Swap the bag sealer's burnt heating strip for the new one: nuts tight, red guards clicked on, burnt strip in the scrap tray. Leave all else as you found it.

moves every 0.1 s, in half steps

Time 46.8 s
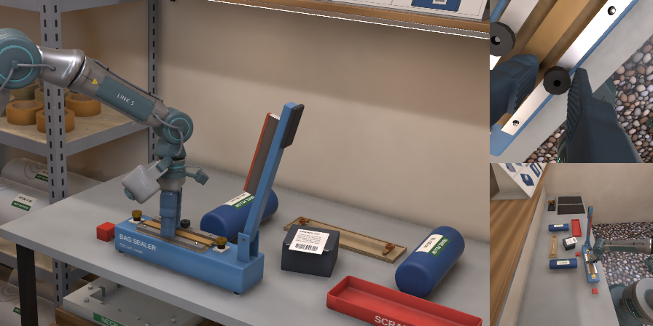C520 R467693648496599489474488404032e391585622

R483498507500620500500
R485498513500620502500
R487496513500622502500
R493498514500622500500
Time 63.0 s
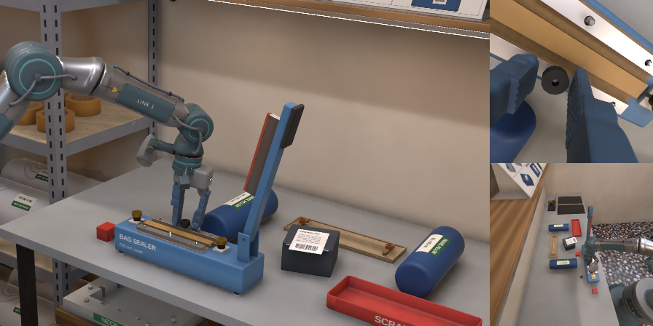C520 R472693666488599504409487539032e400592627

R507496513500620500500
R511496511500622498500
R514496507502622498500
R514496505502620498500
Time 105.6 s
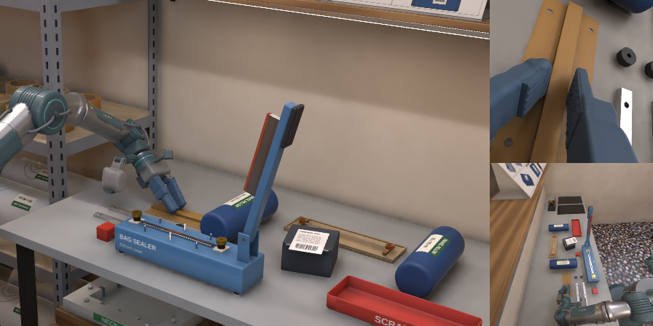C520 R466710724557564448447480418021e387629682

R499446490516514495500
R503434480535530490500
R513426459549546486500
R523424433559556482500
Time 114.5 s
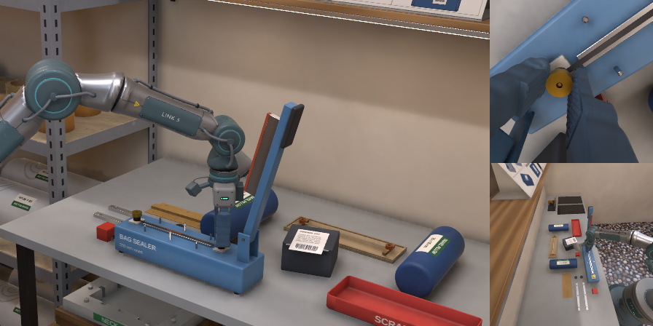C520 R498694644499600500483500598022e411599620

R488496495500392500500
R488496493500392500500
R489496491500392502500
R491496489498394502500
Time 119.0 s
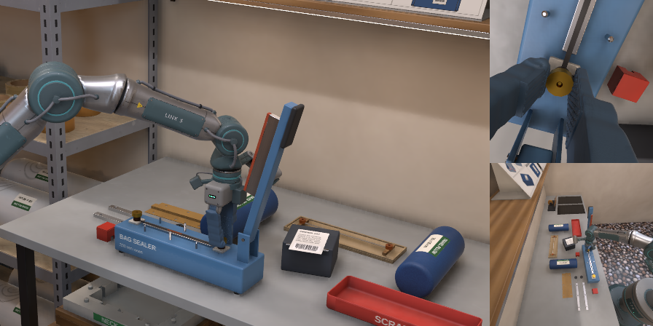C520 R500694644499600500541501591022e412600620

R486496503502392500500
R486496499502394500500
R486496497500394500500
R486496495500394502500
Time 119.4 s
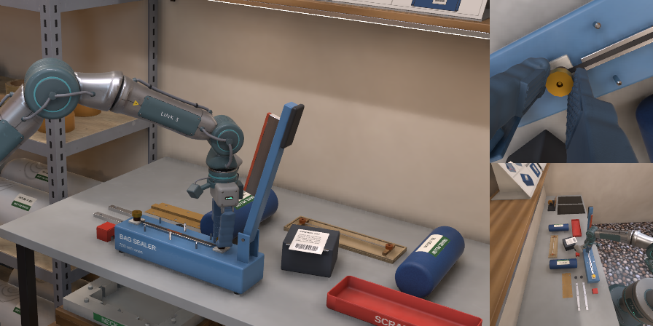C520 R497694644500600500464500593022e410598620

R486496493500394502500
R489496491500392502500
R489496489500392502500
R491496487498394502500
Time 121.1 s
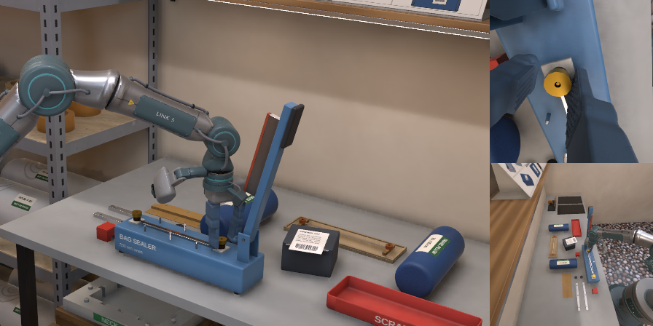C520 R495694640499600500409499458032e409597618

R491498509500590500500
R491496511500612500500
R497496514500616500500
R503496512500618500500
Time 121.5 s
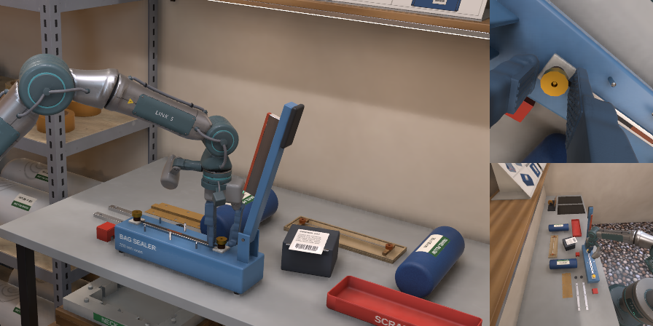C520 R494694643499600500404499529032e408597619

R507498511500618500500
R509498509500616500500
R512496507500616498500
R512496505500616498500
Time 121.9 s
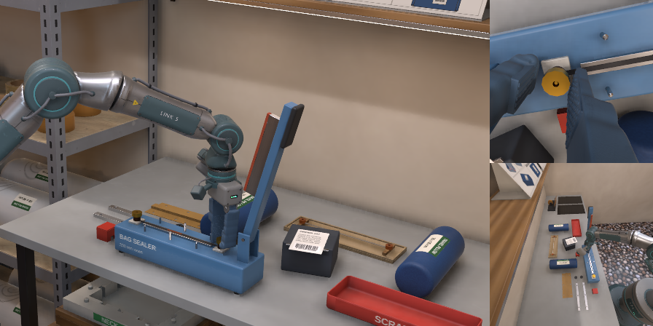C520 R497694645499600500460500592032e411599621

R512496501500616498500
R512498497500616498500
R512498495500616498500
R511496491500616498500
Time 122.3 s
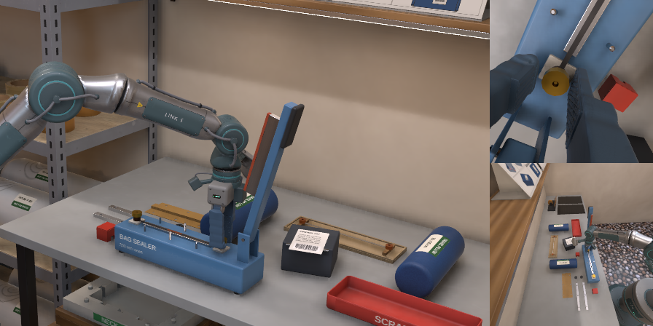C520 R500694645499600500542501591032e413601621

R509498489500612500500
R503496488500586500500
R499498492500554498468
R494496496500526498500
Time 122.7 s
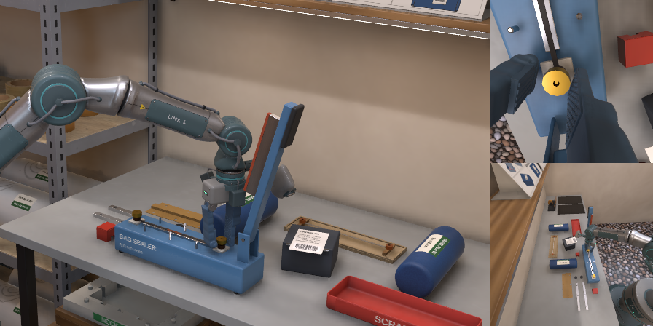C520 R501694643499600500588501548032e414602620

R496496498
hold
hold
hold
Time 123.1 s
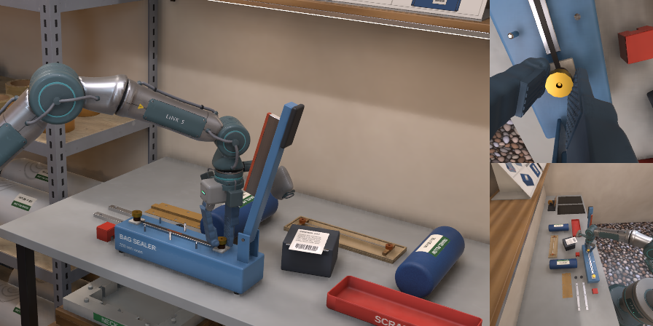C520 R501694643499600500590501544022e413601620

R500496500500492500500
R498496502500456500500
R494496506500416500500
R492496505500394500500
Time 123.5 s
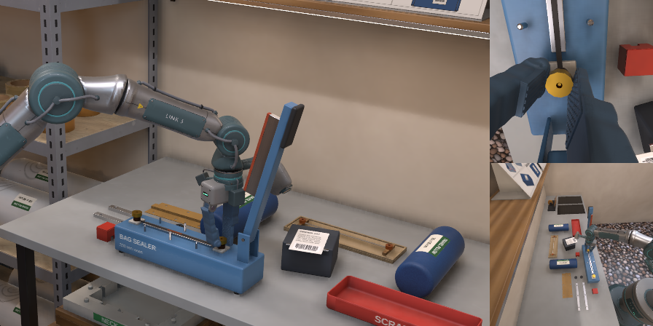C520 R500694644499600500573500568022e413601620

R490496505500390500500
R490496503500392500500
R488496501500392500500
R488496499500394500500
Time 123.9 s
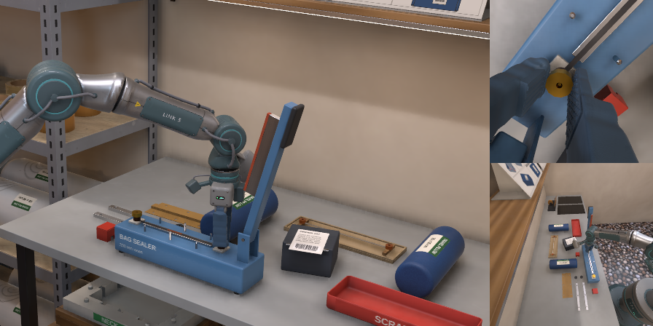C520 R498694644499600500502500600022e411600620

R488496497500394500500
R488496495500392500500
R488496493500392500500
R491496491500392502500
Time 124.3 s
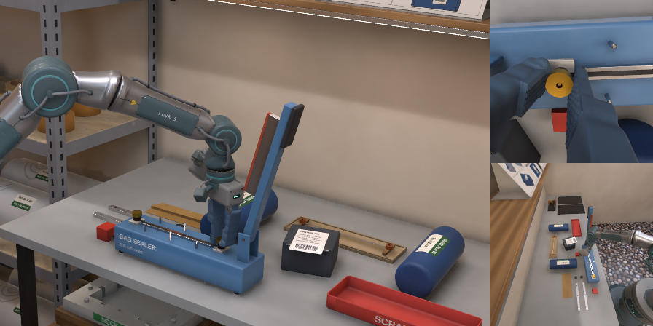C520 R496694644500600500431500572022e410598620

R491496491500394502500
R493496489500394502500
R495496488500394500500
R497496488500392500500
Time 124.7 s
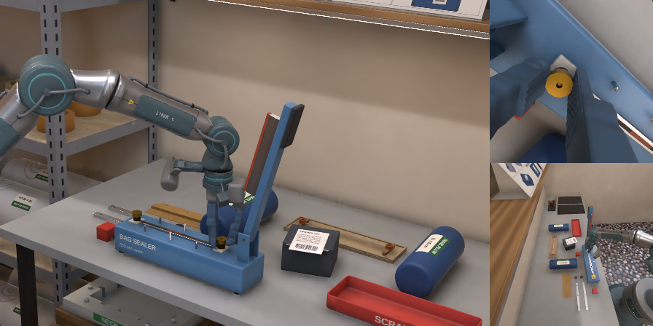C520 R495694642500600501400500503022e408596618

R499496488498400502500
R499496492498436502500
hold
R496496498498496500500
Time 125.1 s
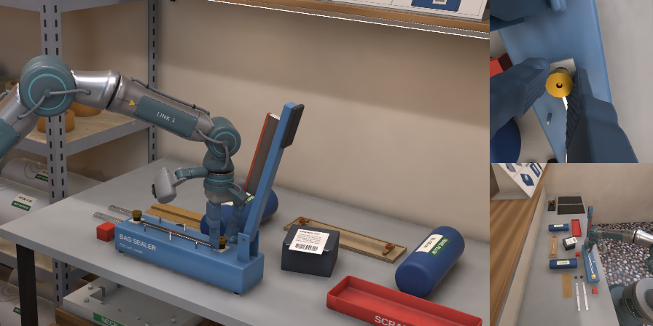C520 R496694641499600501410499456022e409597618

hold
hold
R496496498500500500510
hold
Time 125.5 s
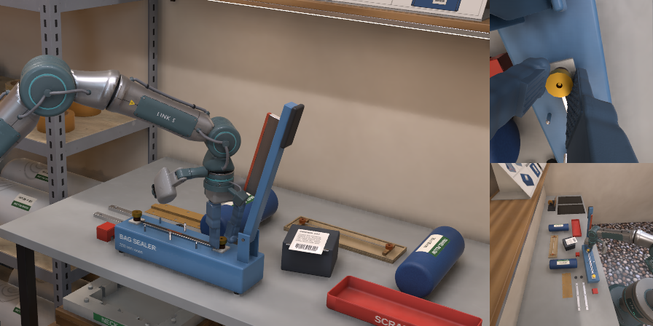C520 R496694640499600501411499455025e409597618

hold
hold
R498498502498508500500
R494498506500548500500
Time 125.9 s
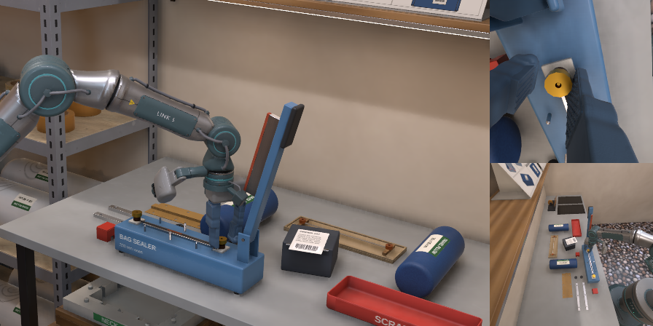C520 R495694641499600500408499461032e409597618

R489498509500592500500
R493498512500614500500
R499496514500616500500
R503496512500616500500
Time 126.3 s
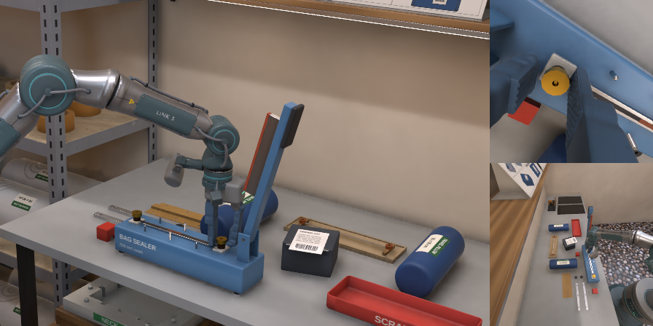C520 R495694643499600500408499539032e409597619

R505496510500616498500
R509498509500618498500
R512496507500618498500
R512498505500616500500
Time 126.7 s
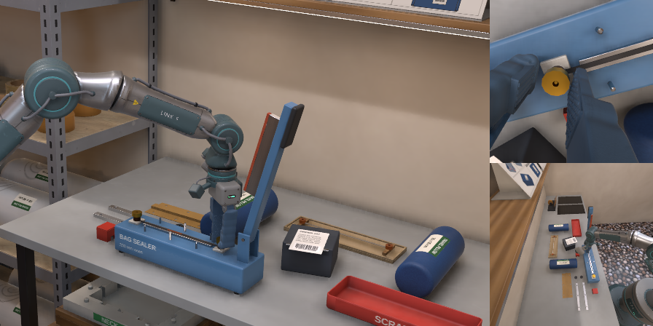C520 R497694645499600499470500595032e410599621

R512498501502616498500
R512498497500616498500
R513494493500616498500
R513496491500616498500
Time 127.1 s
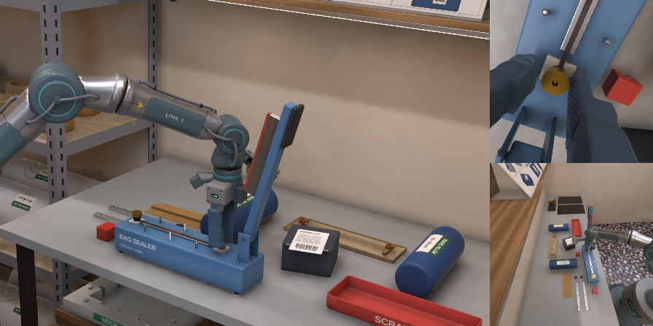C520 R500694645499600500552501585032e413601621

R509498489500612500500
R503498490500586500500
R497498492500554498468
R494496494500526498500
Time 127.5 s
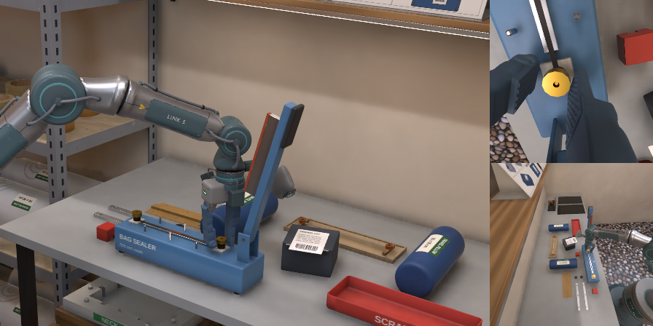C520 R501694643499600500589500545026e413601620

hold
hold
R500496500498492500500
R498496504498456500500
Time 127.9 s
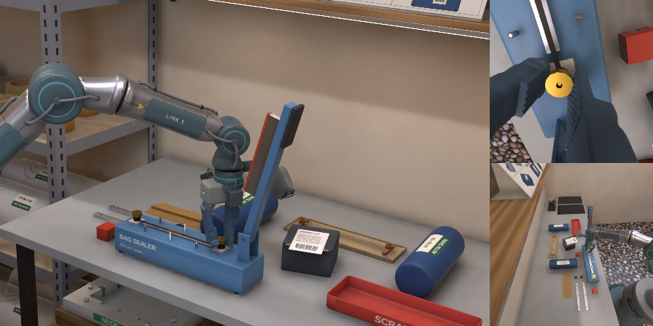C520 R501694643499600500588501548022e413601620

R494496506500414500500
R491496507500394500500
R490496505500392500500
R488496503500392500500
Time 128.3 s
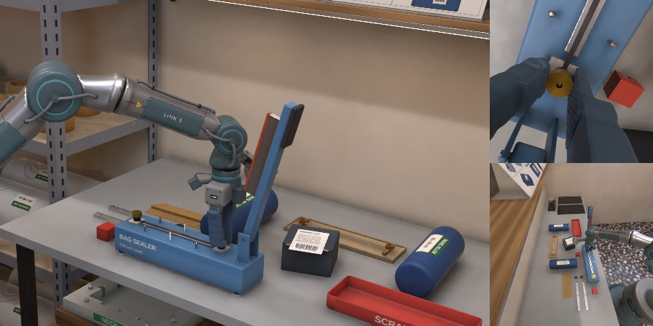C520 R499694644500600500532500595022e412600620

R488496501500392500500
R488496499500392502500
R486496497500392502500
R488496495500394502500
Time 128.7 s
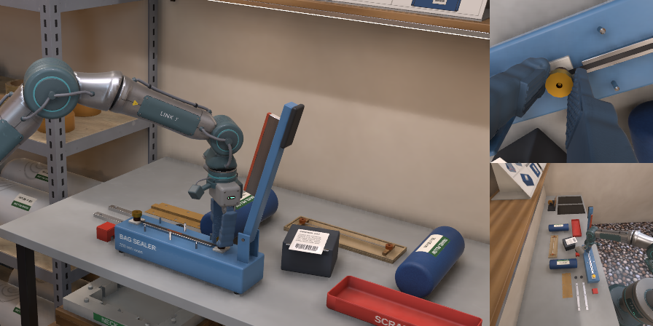C520 R497694644500600500454500589022e410599620

R488496493500394500500
R489496491500392502500
R491496489500392502500
R493496489500394502500
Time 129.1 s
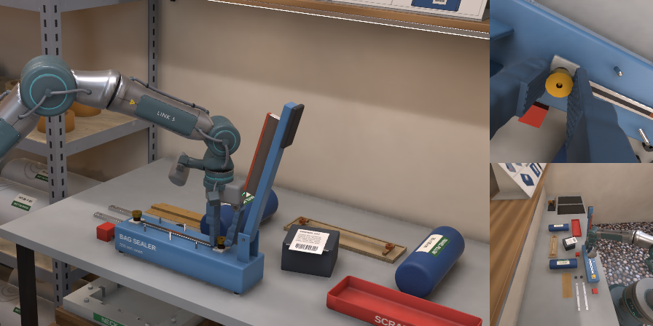C520 R496694643500600501405499531022e409597619

R495496488500394500500
R497496488500394500500
R499496488498400502500
R499496492498436500500
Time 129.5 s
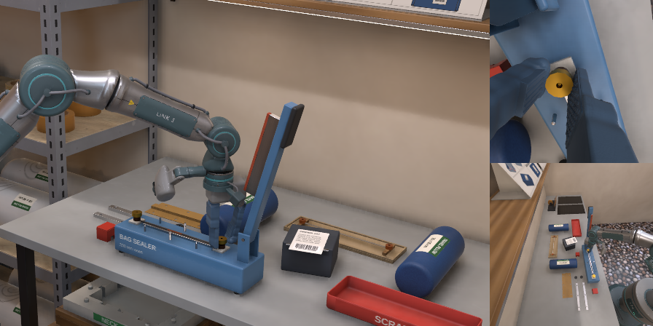C520 R496694641499600501409500459022e409597618

R496496496498476500500
hold
R496496498
R496496498498500500510
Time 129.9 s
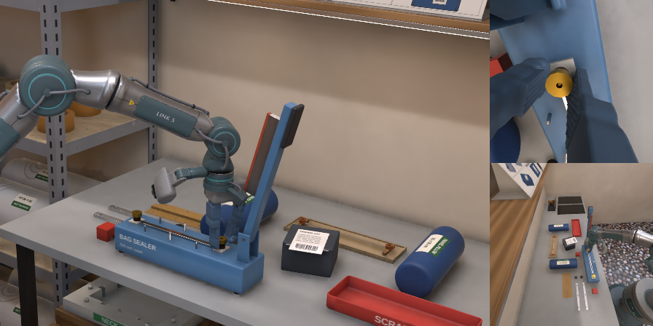C520 R496694641499600501410500456022e409597618

hold
hold
hold
R498498500500508500500
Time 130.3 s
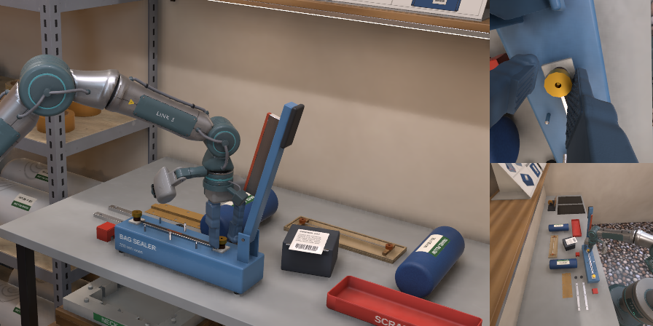C520 R495694640499600500410499456032e409597618

R494496504500548500500
R489496509500592500500
R491496513500612500500
R499498514502616500500
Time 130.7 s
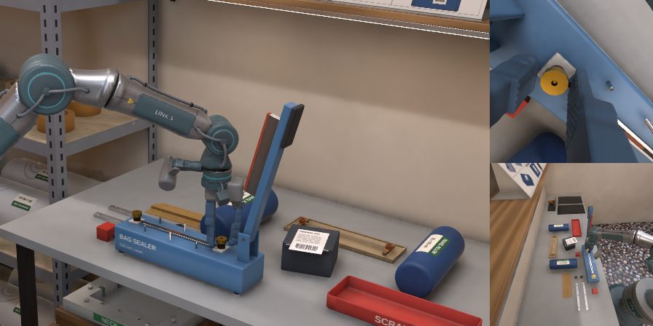C520 R494693643499600500402499519032e408596619

R505498512502618498500
R507498511500618500500
R507496509500616500500
R512496507500616498500
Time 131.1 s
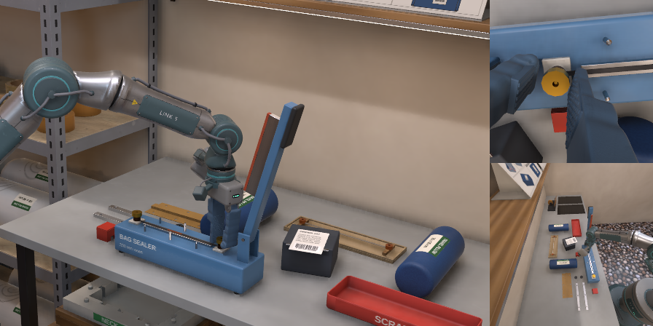C520 R496694645499600500450500587032e410598620

R512496505500616498500
R512498501500616498500
R512498497500616498500
R512496495500616498500
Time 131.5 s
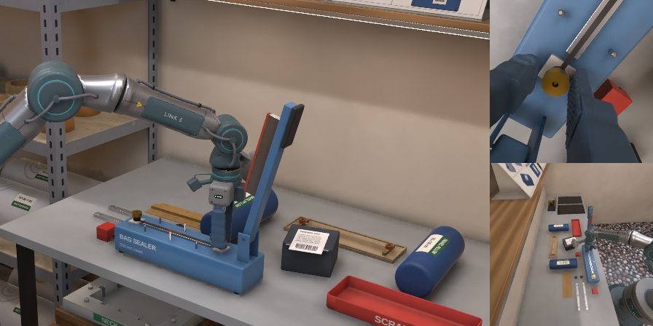C520 R500694645499600500533501595032e412600621

R511496491500616498500
R509498489500612500500
R503496488500586500500
R499498490500554498468
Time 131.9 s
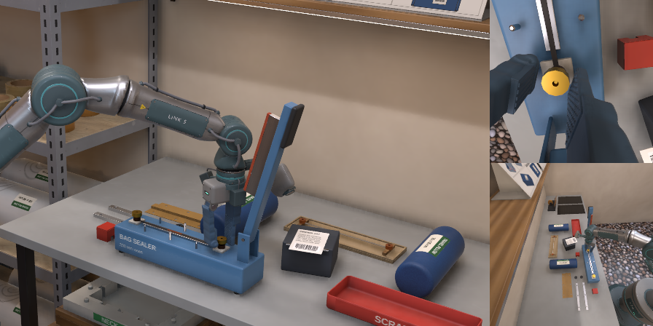C520 R501694643499600500586501550032e414602620

R494496494500526498500
R496496498
hold
hold
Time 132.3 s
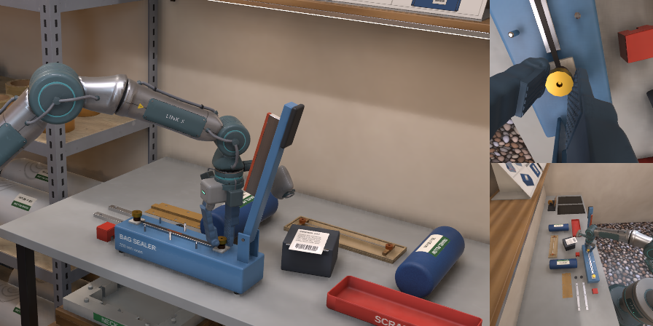C520 R501694643499600500590500544022e413601620

hold
R500498502500492500500
R496498504500456500500
R493498508500416500500
